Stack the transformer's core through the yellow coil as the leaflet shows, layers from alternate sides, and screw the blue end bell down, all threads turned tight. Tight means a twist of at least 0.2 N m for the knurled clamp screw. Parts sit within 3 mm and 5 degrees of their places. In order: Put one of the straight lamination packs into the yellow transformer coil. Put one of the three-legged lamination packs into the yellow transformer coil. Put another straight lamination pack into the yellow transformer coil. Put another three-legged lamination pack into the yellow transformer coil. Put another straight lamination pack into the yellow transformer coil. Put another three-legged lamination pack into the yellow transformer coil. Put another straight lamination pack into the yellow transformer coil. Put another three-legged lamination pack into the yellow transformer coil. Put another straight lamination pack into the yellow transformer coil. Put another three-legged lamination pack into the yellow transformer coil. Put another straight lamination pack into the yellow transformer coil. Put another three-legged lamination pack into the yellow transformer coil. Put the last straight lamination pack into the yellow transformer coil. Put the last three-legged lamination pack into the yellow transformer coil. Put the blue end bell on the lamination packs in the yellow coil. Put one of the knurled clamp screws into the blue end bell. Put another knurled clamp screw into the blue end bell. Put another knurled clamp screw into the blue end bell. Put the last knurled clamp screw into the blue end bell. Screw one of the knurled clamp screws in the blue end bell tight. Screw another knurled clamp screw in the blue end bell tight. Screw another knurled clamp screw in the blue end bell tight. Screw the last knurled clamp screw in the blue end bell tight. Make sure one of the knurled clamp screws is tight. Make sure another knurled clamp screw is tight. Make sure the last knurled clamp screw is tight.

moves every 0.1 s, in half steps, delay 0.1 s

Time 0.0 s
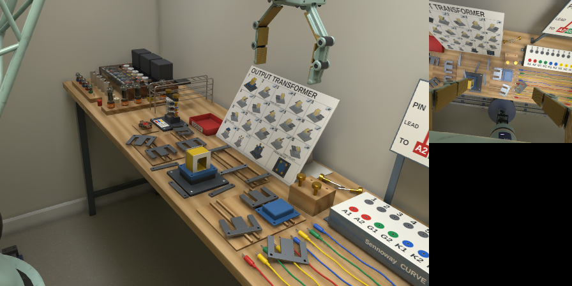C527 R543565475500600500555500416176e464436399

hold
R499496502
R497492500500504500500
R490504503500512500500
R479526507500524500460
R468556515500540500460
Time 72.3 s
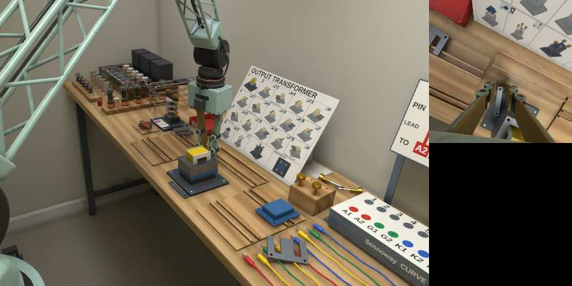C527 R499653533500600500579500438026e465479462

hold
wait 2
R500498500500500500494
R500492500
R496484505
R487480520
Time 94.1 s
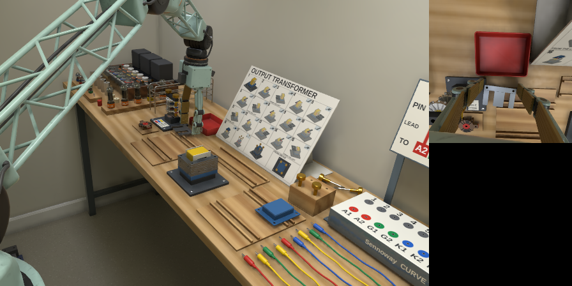C527 R482653592493600496546500411098e455522492

hold
R500498500
R502490497500500500493
R507478491500500500504
R516464477500498500500
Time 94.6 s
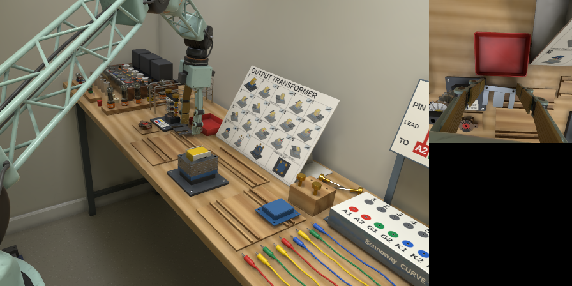C527 R482652592493600496546500411095e455521492

R523458467
R517470475
R507488491
hold
hold
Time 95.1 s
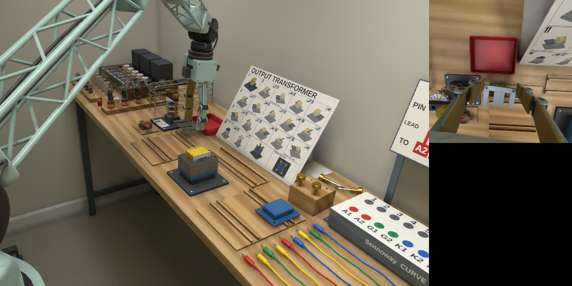C527 R486646587493600497546501411095e457512487

hold
hold
hold
hold
R504480462502478501500
R506462424503454500500
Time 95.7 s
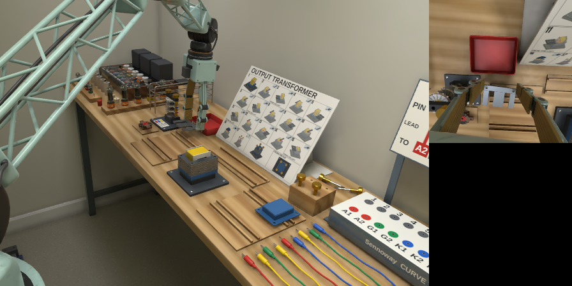C527 R486646586493600496548500412095e457513488

R501452399507436501500
R492462394504426501500
R486474395500420500500
R483476398498418499500
R481480401497420498500
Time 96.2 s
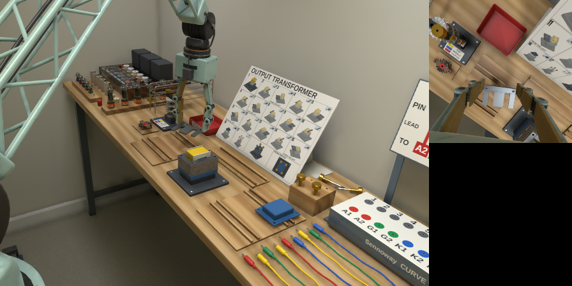C527 R485638563496600501588504453095e455485471

R480484403497420498500
R480486406498420499500
R482490410497424500500
R483494421496434499500
R486496433496446499500
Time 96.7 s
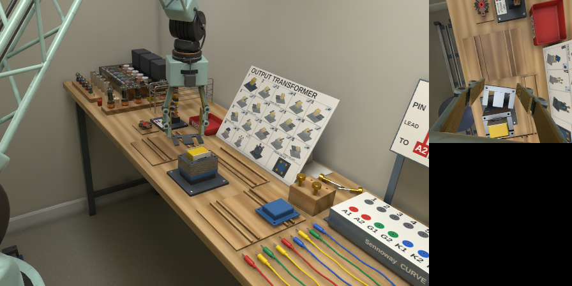C527 R480634535499600502595500531095e451467456

R491500453496462499500
R496504469496476499500
R498504486
R500500497497498500500
hold
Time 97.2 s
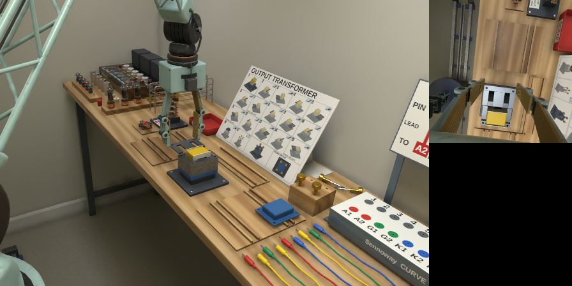C527 R478634525500600500584500554095e450462451

hold
R502502497
R504506495
R506506492
R506504489
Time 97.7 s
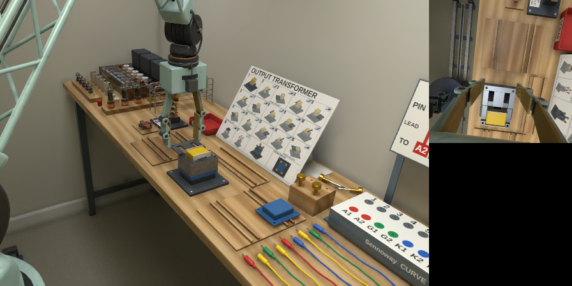C527 R478635525500600500584500554095e450462452

R510500485
R512500481
R515498474
R518498471
R519498469498500499500
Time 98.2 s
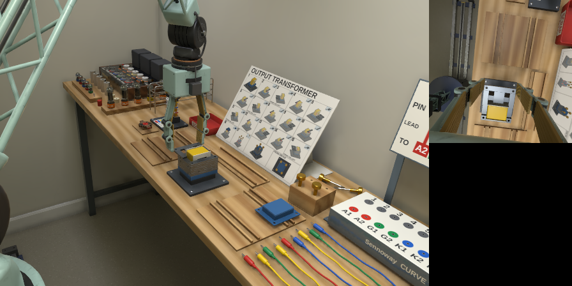C527 R482636520500600500584500554095e452461450

R518500471
R516500477
R511500483
hold
R501500498
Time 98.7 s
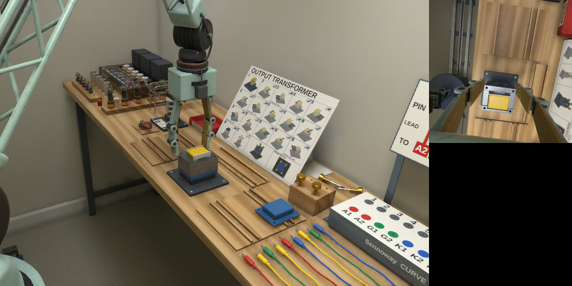C527 R486636513500600500584500554095e455459446

hold
hold
hold
R500500500501500498510
hold
R500500500500500500500
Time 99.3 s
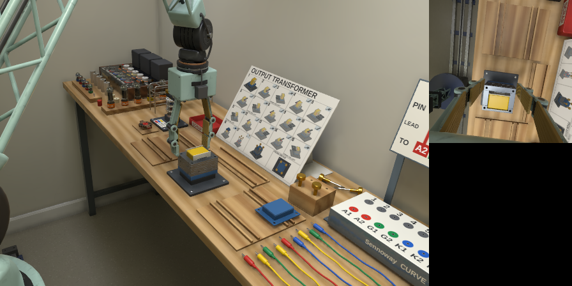C527 R486636514500600500584500554095e455459446

hold
hold
hold
hold
hold
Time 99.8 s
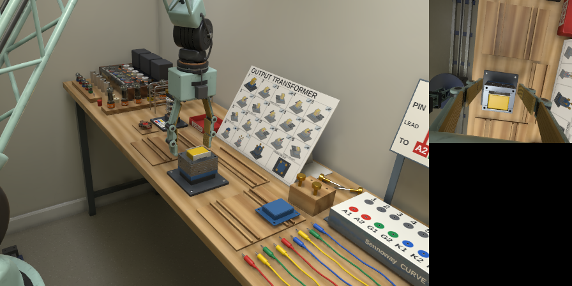C527 R486636514500600500584500554106e455459446

R501494498
R501480498
R511464489
R529452472
R555452452500500500474
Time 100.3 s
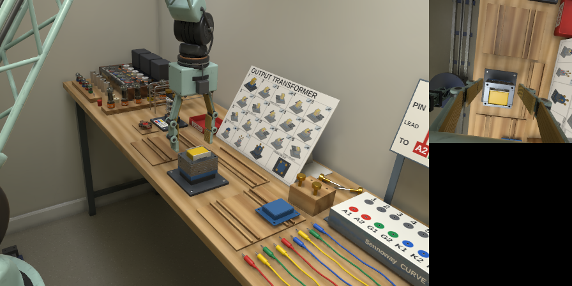C527 R487630512500600500584500554106e454457444

R577460434
R591472419
R599482413
R600492411
R599504413
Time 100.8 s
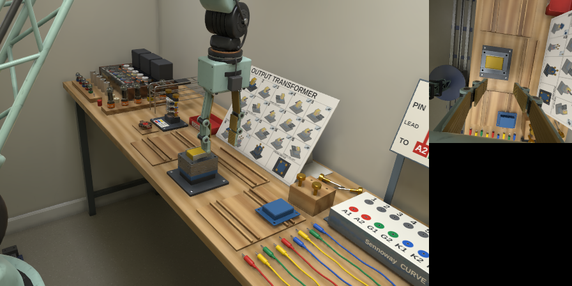C527 R507622495500600501584500554080e463450428

R599512413
R599520413
R598532414497500498500
R594546419
R579558432
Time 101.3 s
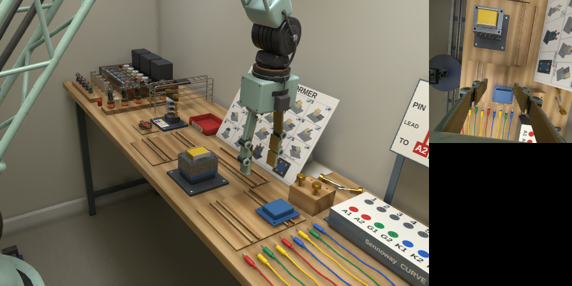C527 R536627470499600501584501554080e480451417

R557564450
R535560469
R517546485
R505528497
hold
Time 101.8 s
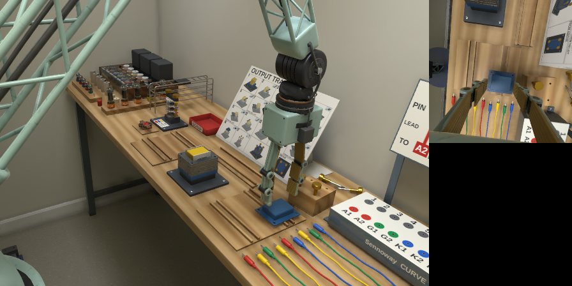C527 R547641460499600501584501554080e495460416

R500504500
hold
hold
R500508500
R500518500
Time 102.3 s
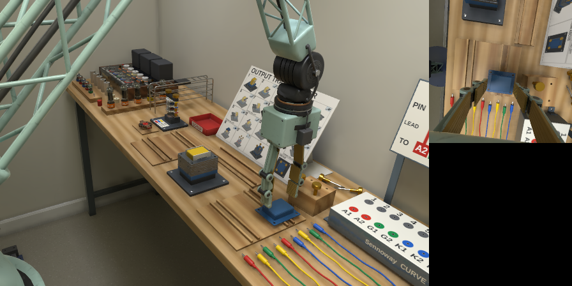C527 R547642460500600500584500554080e495460417

R503530500
R503534500
R500528500
R500520500
R500510500
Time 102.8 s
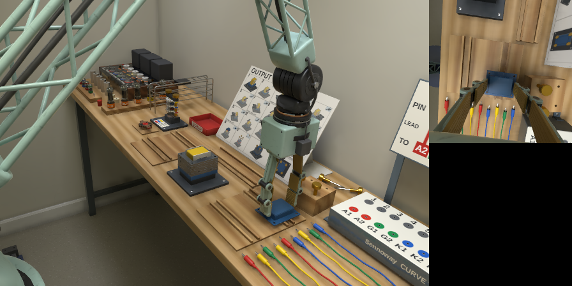C527 R548649460500600500584500554080e498465420

R500504500500498500482
hold
R500500500
hold
hold
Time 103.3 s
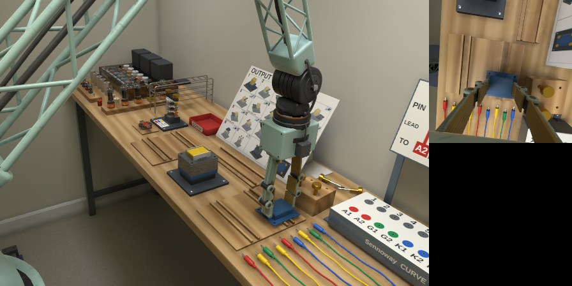C527 R547650460500600500584500555067e499466420

hold
R500498500500500500493
R500488500500500500504
R495474503
R479456517
R460446532
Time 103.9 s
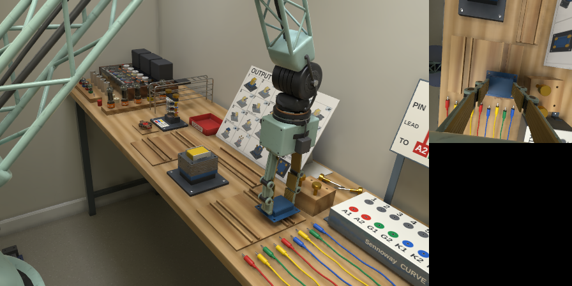C527 R547647460500600500584500555067e497464419

R436444552
R417448567
R407456577
R403462579
R401468580
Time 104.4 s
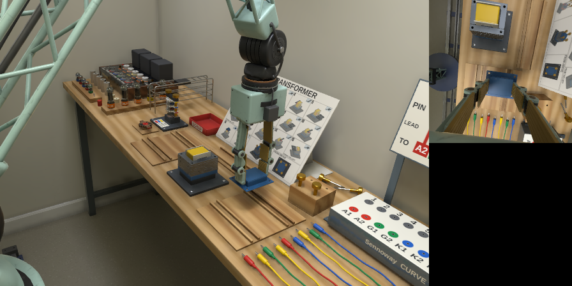C527 R527633476502600499584499555067e480455423

R400470582
R400476582
R404478580
R417486570
R431492555
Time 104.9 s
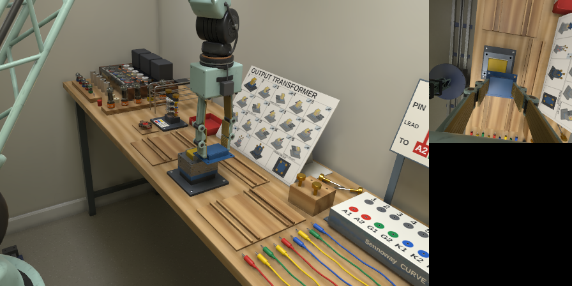C527 R503627495502600499584499555067e462451432

R452500539
R471504523
R489504511
hold
R500498500502502501500
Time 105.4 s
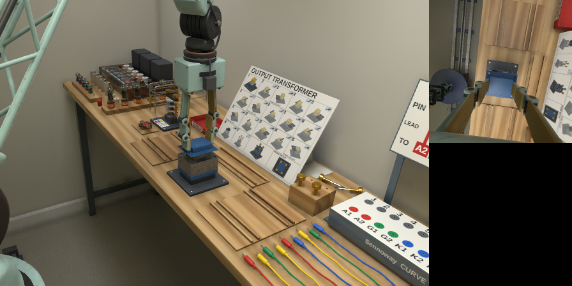C527 R491626505500600500584500555067e455452437

R500500500
hold
hold
R502508501500498500500
R502514501
R502520501
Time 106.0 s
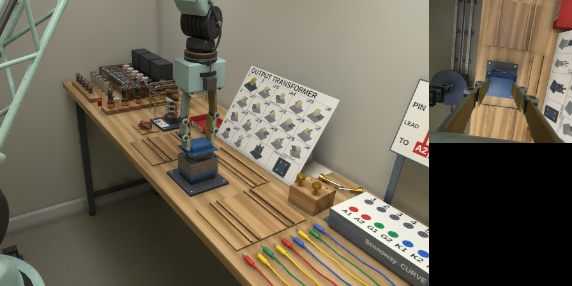C527 R491627505500600500584500555067e456452437

R501520498
R500520500
R498516499
hold
hold
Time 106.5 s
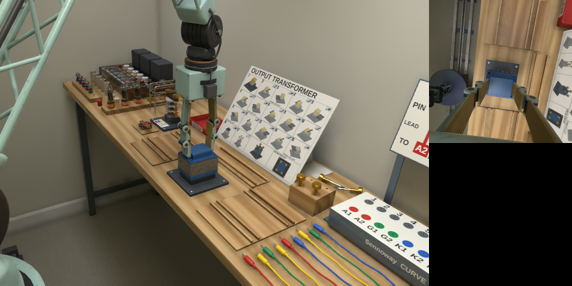C527 R492632505500600500584500555067e458455440

R500500500502500501500
hold
hold
R500502500500500500510
hold
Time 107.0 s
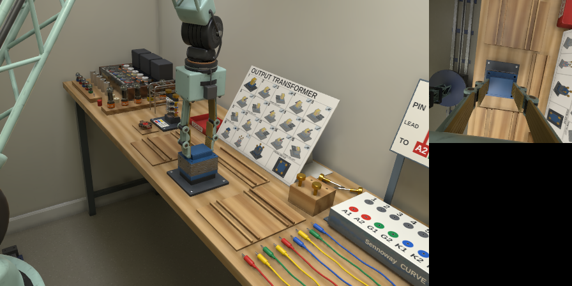C527 R491632505499600501584500555067e458455439

hold
hold
hold
hold
R500496500
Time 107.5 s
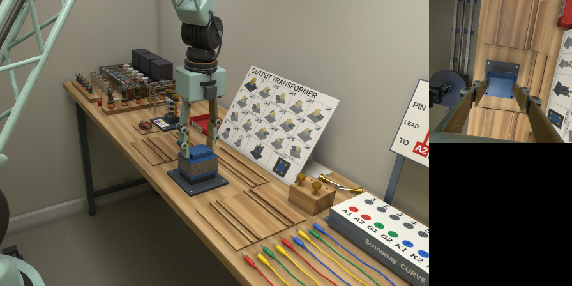C527 R491632505499600501584500555077e458455440

R500486500
R503474500
R510464497500504500500
R521462493500512500460
R546464483500530500500
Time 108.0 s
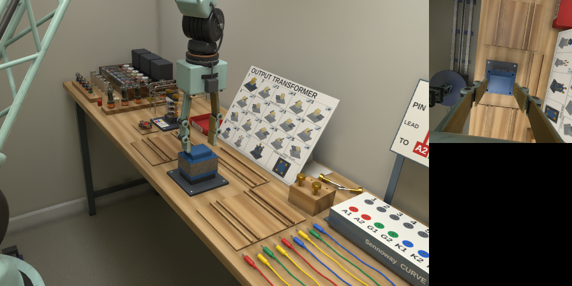C527 R492627504500600501584500554077e457453437

R575470472500546500500
R601480462499560502500
R615488458497570500500
R623492454497576500500
R624496452498576499500
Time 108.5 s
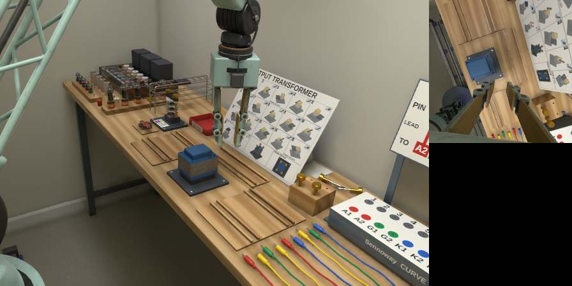C527 R516620496499600501600501505037e467451429

R624502452498576496500
R624508455498576496500
R623514457498576496500
R617518457498572496500
R600524464498562496500
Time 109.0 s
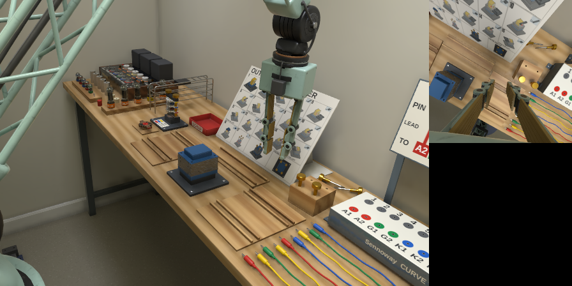C527 R549621483498600500579502438037e485457422

R579528471498548496500
R550530481499530494500
R526526493499516494500
R507516498
hold
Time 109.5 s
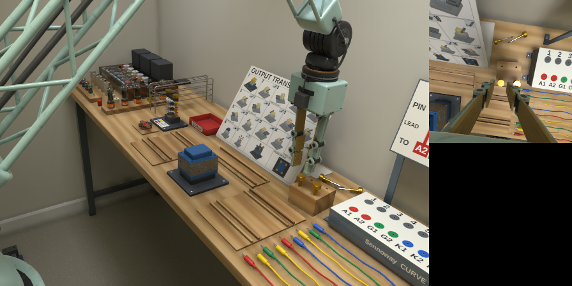C527 R565628478499600500554501416037e498465421

hold
hold
R500510500
R500520500
R502530501
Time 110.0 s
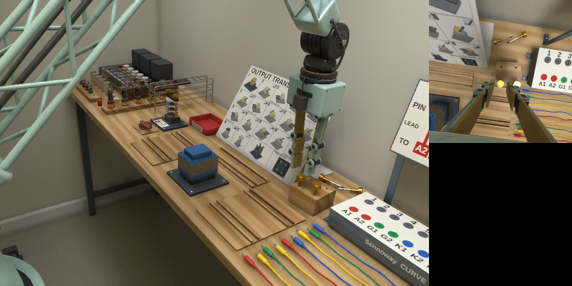C527 R565629478500600500555500416037e498465421

R502534501
R500528500
R500518500
R500506500
R500504500501500498481
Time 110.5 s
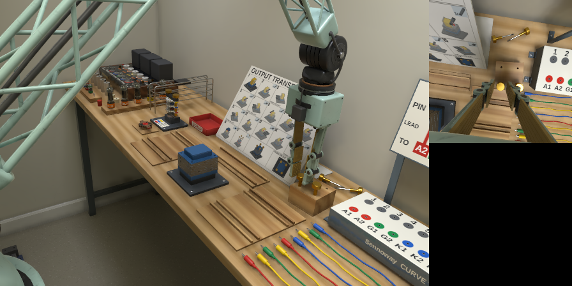C527 R565636478500600500555500416037e500469424

hold
R500500500
hold
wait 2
R500498500
R500488500
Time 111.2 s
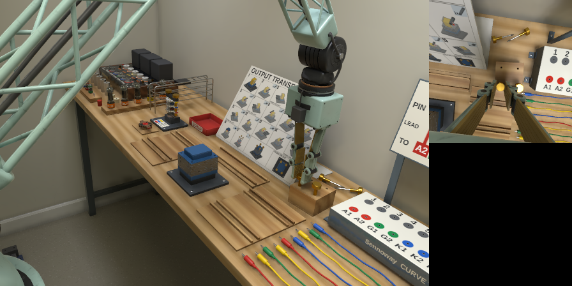C527 R565637478501600500555500416023e500469424

R500472500
R500446500
R497428500
R489420504
R476426511
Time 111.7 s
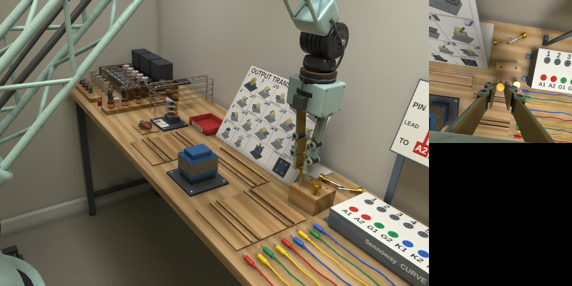C527 R565626478501600501555500416023e496463420

R446436524
R416446536
R396458545
R385472549
R381486551
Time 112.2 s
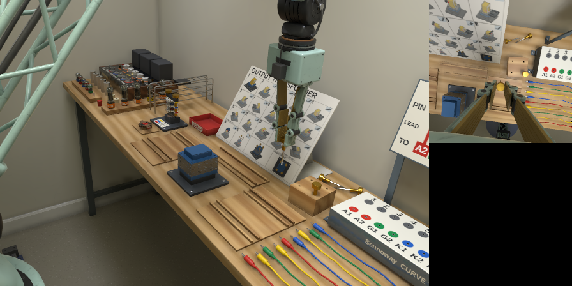C527 R548610485502600501555499416023e481452419

R378492552499500504500
R379504550
R385510549
R401518542
R423524534
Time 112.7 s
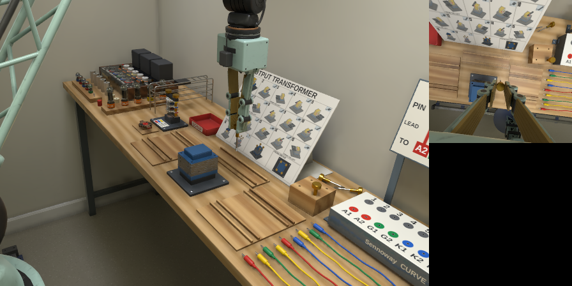C527 R516609498502600499555498416023e463448425

R450528522
R476526511
R492516504
hold
hold
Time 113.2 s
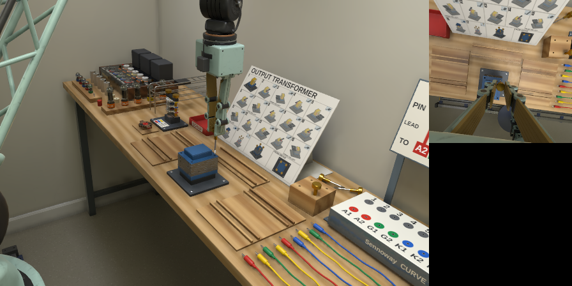C527 R504614503501600499555499416023e459449430

R500500500
hold
R498504499
R498508499503502500500
R500512500
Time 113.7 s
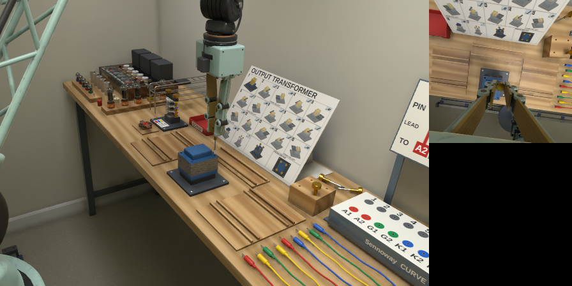C527 R504615503500600500555500416023e459449430

R500512500501500498500
R500512500
R500510500
R500510500
R500512500
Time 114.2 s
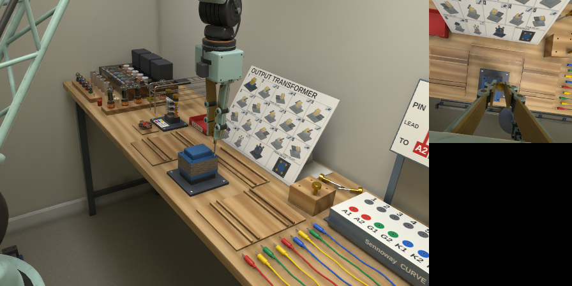C527 R504618503501600501554500416023e460450431

R500512500
R502512501
R500510500
R500510500
R500510500
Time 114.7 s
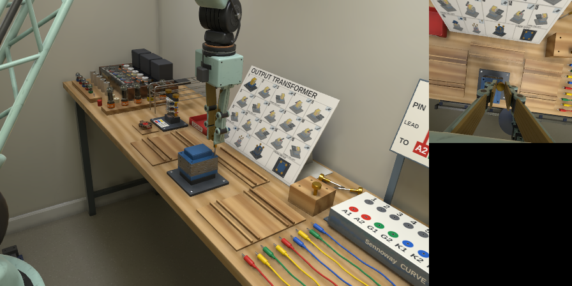C527 R504621503501600501554500416023e461451433

R500512500
R500512500
R500510500
R500510500
R500512500
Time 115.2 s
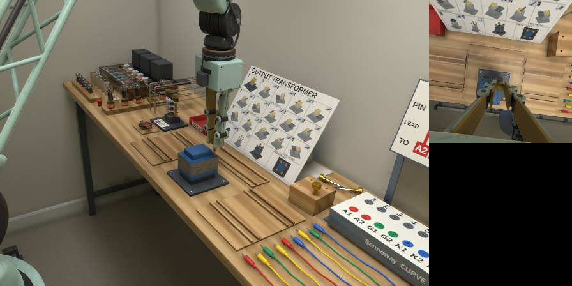C527 R504624503501600501554500416023e462453434

R500512500
R500512500
R499512502
R500512500
hold
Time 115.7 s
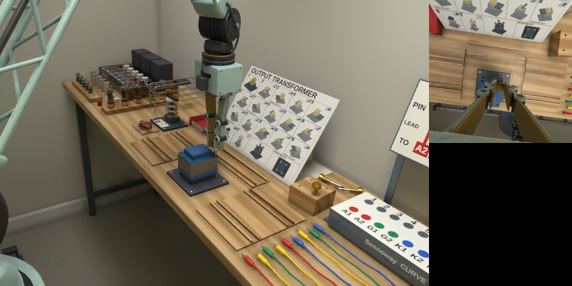C527 R504627503501600500554500416023e463454436

R500500500
hold
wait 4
R499500502500500500510
hold
hold
